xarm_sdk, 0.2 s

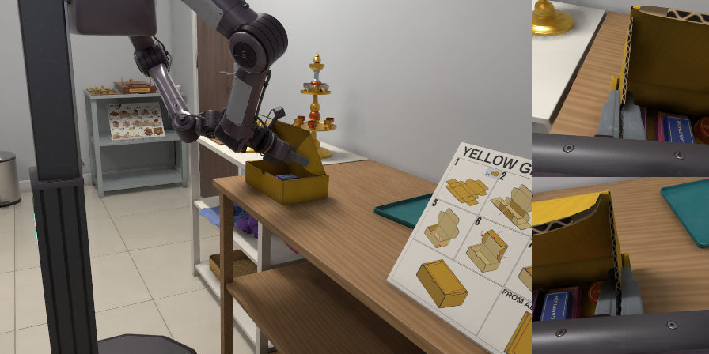R 516 -134 117, 88 0 -48, -2 -100 -3, 2. L 507 69 116, 91 8 -41, 10 -99 3, 2. Base. Camera -169 -1249 456, 44 85 -28, 89 -45 2
right.set_servo_cartesian([516.1, -133.7, 117.5, -176.2, -61.5, -4.5])
right.set_gripper_position(17)
left.set_servo_cartesian([506.8, 69.2, 116.1, 175.8, -65.5, 9.6])
left.set_gripper_position(17)
base.move(0.0, 0.0, 0.0)

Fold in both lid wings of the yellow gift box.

right.set_servo_cartesian([512.2, -134.5, 111.4, -175.1, -65.4, -5.4])
right.set_gripper_position(0)
left.set_servo_cartesian([503.6, 69.0, 111.1, 175.0, -69.4, 10.3])
left.set_gripper_position(0)
base.move(0.1, 0.0, 0.0)
